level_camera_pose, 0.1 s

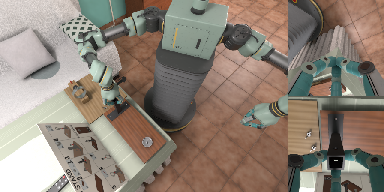R -167 724 386, 2 100 1, 23 1 -97, 23, tips 0 -22 145, 18 11 145, -13 8 144. L 467 677 247, -20 98 5, 65 17 -74, 0, tips 0 8 146, 6 -3 147, -7 -3 147. Base. Camera 1656, -1 87 50, 100 1 0
R458681347502600501523501403023t500500500i500500500m500500500 L617669312480598505565517426000t500500500i500500500m500500500 B500500500

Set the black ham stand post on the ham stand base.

R458681347502600501523501403010t500499500i501500500m499500500 Lt500496498i495503497m504504498
